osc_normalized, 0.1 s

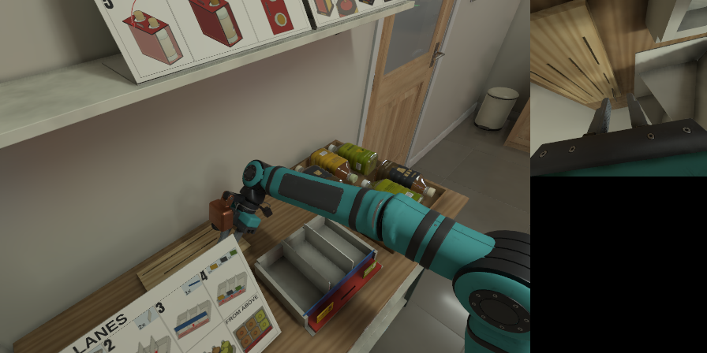R 785 -44 113, 21 67 -72, -95 30 1, 29. Camera 393 309 769, 43 -65 -63, -86 -50 -7

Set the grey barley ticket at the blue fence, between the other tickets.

[0.068, 0.147, 0.000, 0.000, 0.000, 0.000, 0.48]
